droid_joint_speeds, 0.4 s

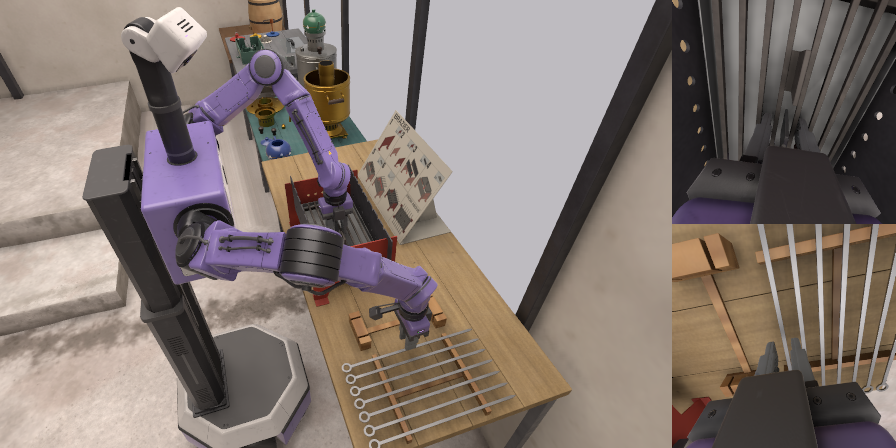R joints 132 43 9 100 -45 -49 32, 483 -387 69, 1 0 -100, 1 -100 0, 21. L joints 129 0 37 106 -37 -45 -13, 426 28 101, 1 -1 -100, -100 1 -1, 35. Torso joints 737. Base. Camera 163 -889 991, 20 71 -67, 95 -30 -3

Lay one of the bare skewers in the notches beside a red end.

[0.00, 0.00, 0.00, 0.00, 0.00, 0.00, 0.00, 0.77, 0.19, 0.17, 0.13, 0.08, 0.13, -0.25, 0.03, 0.63, -0.001, 0.000, 0.000, 0.000]
